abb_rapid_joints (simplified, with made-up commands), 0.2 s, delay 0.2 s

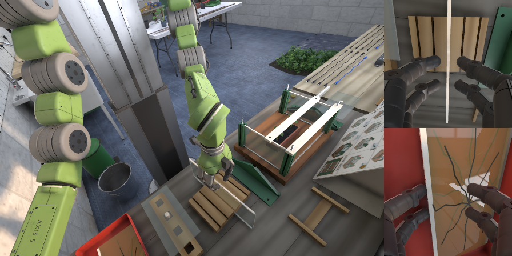R joints 39 13 20 41 161 103 16, 429 -405 29, 0 29 -96, -2 96 29, 50, tips 18 -34 147, 18 32 147, -18 32 146, -18 -35 147. L joints -30 -14 56 56 41 -121 -15, 434 -6 161, 0 0 -100, -7 100 0, 20, tips 18 18 147, 18 -17 147, -18 -17 146, -18 17 146. Torso joints 846. Base. Camera 670 -180 661, -65 35 -68, 60 78 -17
T_ROB_R: MoveAbsJ [38.9,13.0,20.3,41.2,161.2,102.7,15.8], v10, fine, tool0;
T_ROB_R: g_MoveTo 50.2;
T_ROB_R: Set_thumb [18.4,-33.8,146.9];
T_ROB_R: Set_index [18.4,32.4,146.6];
T_ROB_R: Set_middle [-18.4,31.8,146.3];
T_ROB_R: Set_ring [-18.4,-34.5,146.6];
T_ROB_L: MoveAbsJ [-30.0,-14.0,55.8,56.1,41.2,-120.7,-14.8], v10, fine, tool0;
T_ROB_L: g_MoveTo 19.8;
T_ROB_L: Set_thumb [18.3,18.3,146.6];
T_ROB_L: Set_index [18.4,-17.5,146.7];
T_ROB_L: Set_middle [-18.4,-17.5,146.5];
T_ROB_L: Set_ring [-18.4,17.4,146.4];
Set_torso [846.0];
Set_base [0.0,0.0,0.0];

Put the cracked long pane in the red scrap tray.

T_ROB_R: MoveAbsJ [40.1,15.5,18.9,39.3,161.3,101.8,14.9], v50, fine, tool0;
T_ROB_R: g_MoveTo 46.1;
T_ROB_R: Set_thumb [18.4,-32.2,147.0];
T_ROB_R: Set_index [18.4,32.2,146.6];
T_ROB_R: Set_middle [-18.4,32.4,146.5];
T_ROB_R: Set_ring [-18.4,-32.5,146.7];
T_ROB_L: g_MoveTo 19.9;
T_ROB_L: Set_thumb [18.3,18.5,146.7];
T_ROB_L: Set_index [18.4,-17.6,146.7];
T_ROB_L: Set_middle [-18.4,-17.6,146.5];
T_ROB_L: Set_ring [-18.4,17.7,146.5];
Set_base [0.0,-0.1,0.0];
